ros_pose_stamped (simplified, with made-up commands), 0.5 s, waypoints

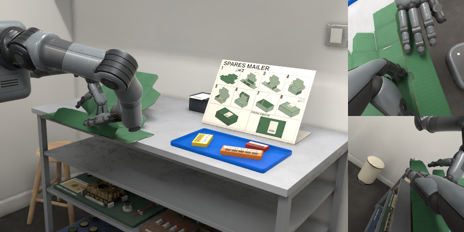R 389 -158 797, 5 24 -97, 12 96 24, 28, tips 58 103 74, 33 143 96, 6 153 101, -23 151 88. L 468 19 847, -18 51 -84, -31 78 54, 92, tips 16 6 123, 29 -101 124, 6 -103 124, -17 -100 121. Base. Camera -570 -1277 1307, 75 60 -28, 63 -78 2
right_pose: {position: {x: 0.3885, y: -0.1584, z: 0.7971}, orientation: {x: 0.062, y: 0.990, z: 0.123, w: 0.015}}
right_gripper: {position: 0.0285}
right_thumb: {thumb_x: 0.0583, thumb_y: 0.1031, thumb_z: 0.0737}
right_index: {index_x: 0.0334, index_y: 0.1430, index_z: 0.0961}
right_middle: {middle_x: 0.0056, middle_y: 0.1530, middle_z: 0.1012}
right_ring: {ring_x: -0.0227, ring_y: 0.1509, ring_z: 0.0881}
left_pose: {position: {x: 0.4678, y: 0.0192, z: 0.8467}, orientation: {x: 0.176, y: -0.944, z: -0.277, w: 0.044}}
left_gripper: {position: 0.0919}
left_thumb: {thumb_x: 0.0164, thumb_y: 0.0065, thumb_z: 0.1235}
left_index: {index_x: 0.0286, index_y: -0.1012, index_z: 0.1245}
left_middle: {middle_x: 0.0056, middle_y: -0.1027, middle_z: 0.1240}
left_ring: {ring_x: -0.0174, ring_y: -0.1002, ring_z: 0.1210}
base: {forward: 0.0000, left: 0.0000, turn_left: 0.000}

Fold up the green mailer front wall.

right_pose: {position: {x: 0.3944, y: -0.1627, z: 0.7929}, orientation: {x: 0.060, y: 0.992, z: 0.107, w: 0.011}}
right_gripper: {position: 0.0283}
right_thumb: {thumb_x: 0.0591, thumb_y: 0.1034, thumb_z: 0.0738}
right_ring: {ring_x: -0.0214, ring_y: 0.1423, ring_z: 0.0979}
left_pose: {position: {x: 0.4462, y: 0.0143, z: 0.8370}, orientation: {x: 0.394, y: -0.888, z: -0.217, w: 0.097}}
left_gripper: {position: 0.0960}
left_thumb: {thumb_x: 0.0169, thumb_y: 0.0132, thumb_z: 0.1220}
left_index: {index_x: 0.0298, index_y: -0.1102, index_z: 0.1224}
left_middle: {middle_x: 0.0056, middle_y: -0.1140, middle_z: 0.1242}
left_ring: {ring_x: -0.0176, ring_y: -0.1074, ring_z: 0.1211}
base: {forward: 0.0001, left: 0.0000, turn_left: 0.000}
